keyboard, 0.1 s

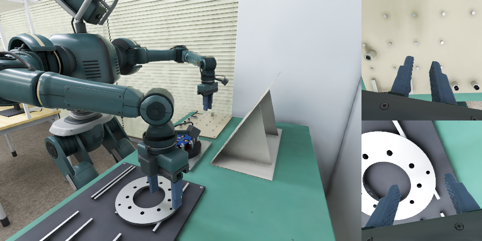R -46 309 352, 0 100 0, 74 0 -68, 65. L 126 282 928, 0 100 0, -68 0 -73, 25. Base. Camera 363, -1 35 94, 100 3 0

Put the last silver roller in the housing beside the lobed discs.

L> d9 w22 e1
